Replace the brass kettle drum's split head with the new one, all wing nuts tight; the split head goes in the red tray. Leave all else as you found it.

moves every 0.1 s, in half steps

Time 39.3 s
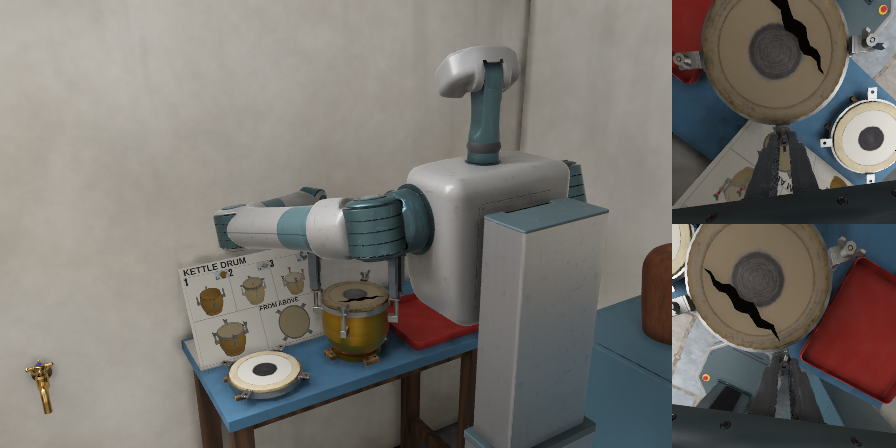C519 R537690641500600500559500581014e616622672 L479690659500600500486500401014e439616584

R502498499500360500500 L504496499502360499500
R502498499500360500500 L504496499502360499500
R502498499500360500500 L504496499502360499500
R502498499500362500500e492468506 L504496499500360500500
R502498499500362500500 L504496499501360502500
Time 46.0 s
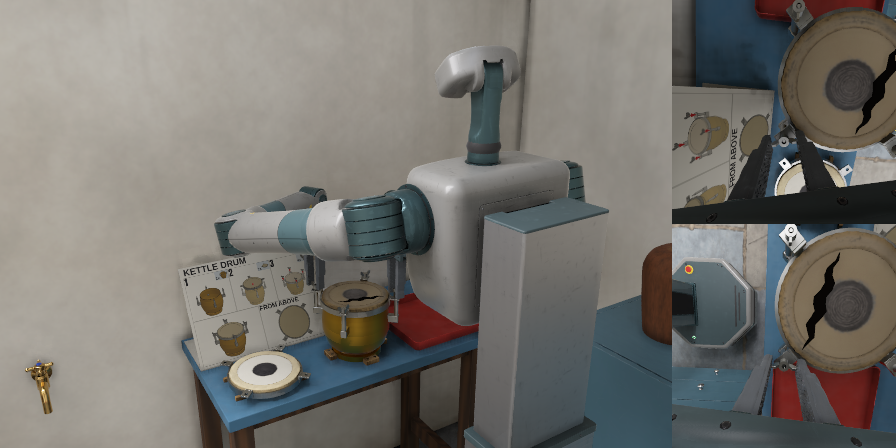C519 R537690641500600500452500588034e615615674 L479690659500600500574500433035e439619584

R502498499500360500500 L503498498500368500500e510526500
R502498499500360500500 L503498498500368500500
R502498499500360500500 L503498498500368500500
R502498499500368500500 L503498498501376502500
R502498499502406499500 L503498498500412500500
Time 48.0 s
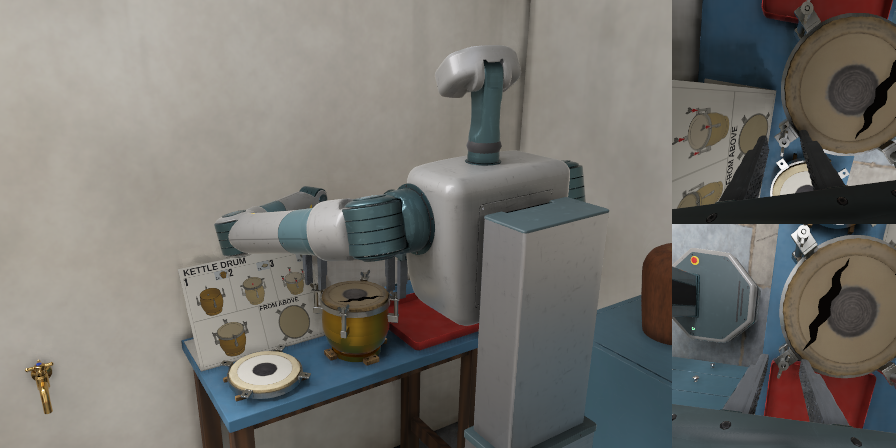C519 R537689642500600500463501593045e615615674 L479690659500600500564500423046e439619584

R500500497500640500500 L500498497500640500500
R502498499502640499500 L500498497500640500500
R502498499502640499500e502528493 L500498497500640500500
R502498499502640499500 L500498497500640500500
R500498497501640502500 L500498497499640498500
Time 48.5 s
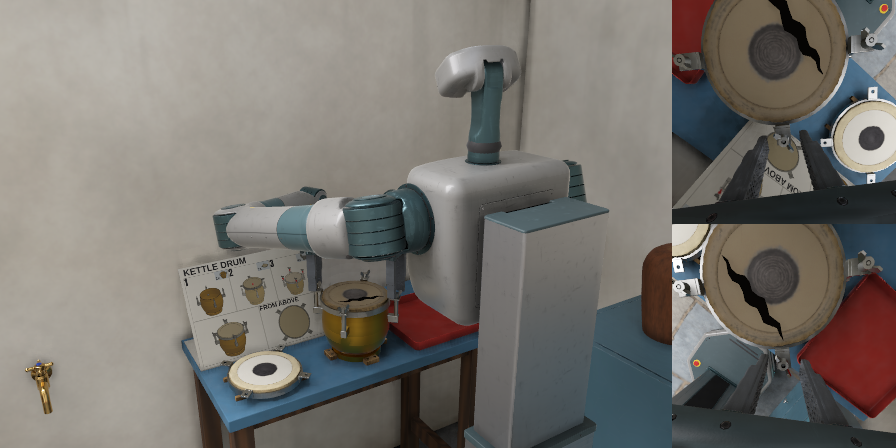C519 R537689642500600500562500579045e616621673 L479690659500600500466500406046e438615584

R500500497501640502500 L500498497499640498500
R500500497500632500500e501528492 L500498497500632500500
R502498499502594499500 L502498499500592500500
L502498499500548500500
R500498497
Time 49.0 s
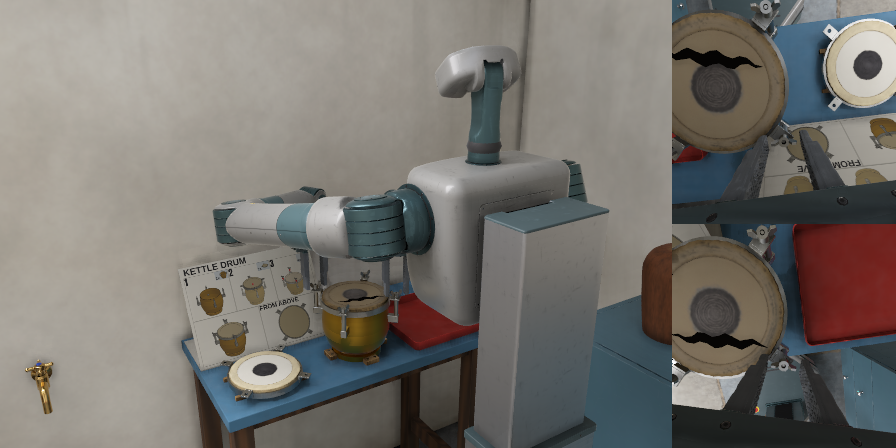C519 R537689642500600500598500518045e616626671 L479690659501600500412500452046e438613584

L500498497
R500500497500500500500
hold
R502498499500490500460 L500498497500492500460
R502498499500470500460 L500498497500478500460
R502498499500438500460 L500498497501448502490
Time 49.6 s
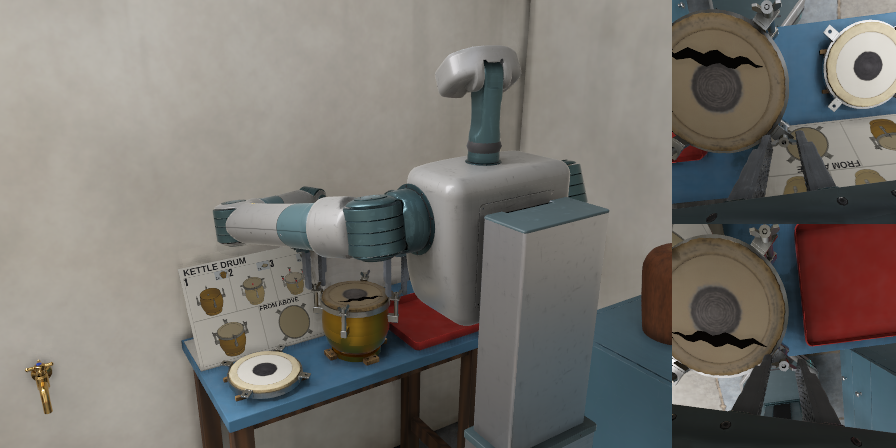C519 R537690642500600500597500524035e616626671 L479690659501600500414500448035e438613584

R502498499500402500490 L500498497501412502490
R502498499500378500490 L500498497500386500490
R502498499500364500490 L500498497500372500500
R502498499500360500500 L500498497500368500500
R502498499500360500500e497464510 L500498497500368500500
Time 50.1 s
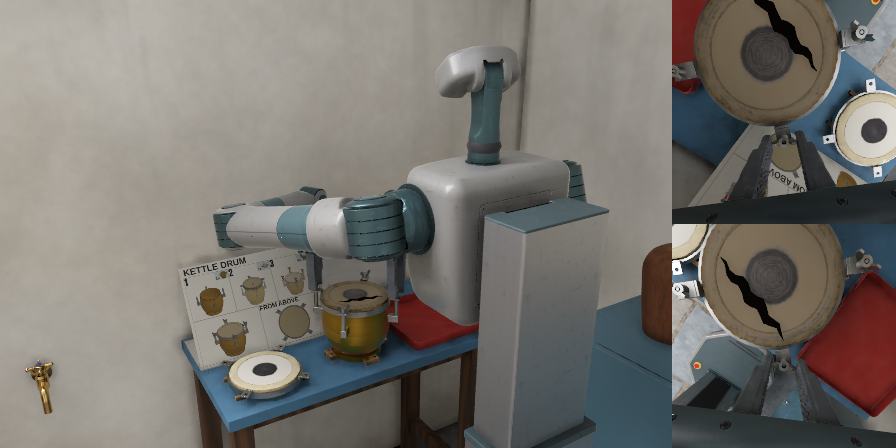C519 R537690642500600500546500589034e616621673 L479690659500600500476500403034e438615584

R502498499500360500500 L500498497500368500500
R502498499500360500500 L500498497500368500500
R502498499500360500500 L500498497500366500500
R502498499500360500500 L500498497500366500500e509528498
R502498499500360500500 L500498497500366500500
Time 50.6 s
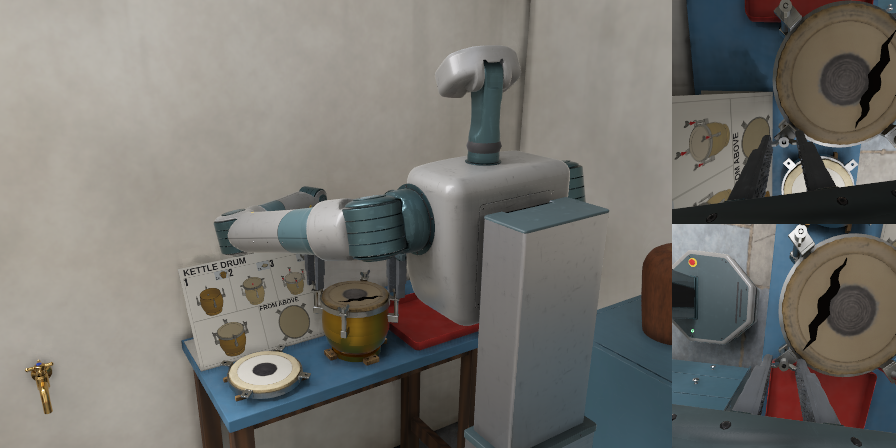C519 R537690641500600500446500584034e615614674 L479690659500600500568500427034e439619583

R502496499500360500500 L500498497500366500500
R502496499500360500500 L500498497500366500500
R502496499502360499500e488470504 L500498497500368500500
R502496499502360499500 L500498497501368502500
R502496499502360499500 L500498497501368502500
